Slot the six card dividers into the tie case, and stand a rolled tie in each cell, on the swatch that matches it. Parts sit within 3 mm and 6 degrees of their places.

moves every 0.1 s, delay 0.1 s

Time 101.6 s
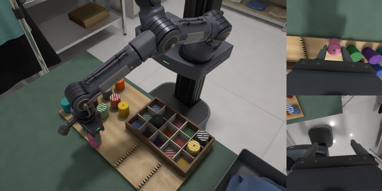C549 R449632507500600500434500575110e501550562 L452681355500600500428500570044e514597396

hold
L501499500500500501495
hold
hold
hold
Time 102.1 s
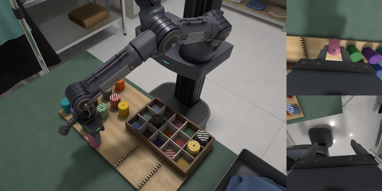C549 R449632507500600500434500575110e501550562 L452681355500600500428500570044e515597396

L501492500
L501483500
L501470501
L502461501
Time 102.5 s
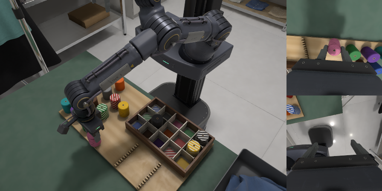C549 R449632507500600500434500575110e501550562 L452676355500600500428500570044e516594397

L505460502
L512467503
L528477506
L544484510
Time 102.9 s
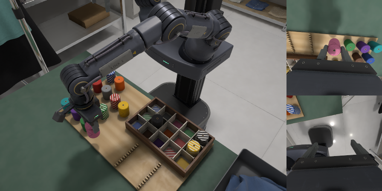C549 R449632507500600500434500575110e501550562 L456661356499600500428500570044e522582399

L553492513e542458503
L555497513e542465503
L556499513
L556500513
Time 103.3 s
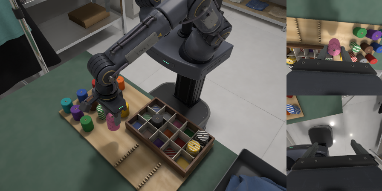C549 R449632507500600500434500575110e501550562 L478658360499600500428499570044e541565400

L556500513
L556499513
L556499513500500499500
L555500513
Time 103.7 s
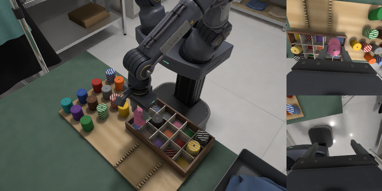C549 R449632507500600500434500575110e501550561 L502658365499600500428500570044e558556405

L552500513
L552502512
L544505510
L534508508
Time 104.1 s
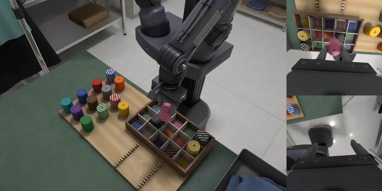C549 R449632507500600500434500575110e501550561 L525659370499600500428500570044e572551411

L521509506
L510509503
L504505501
hold
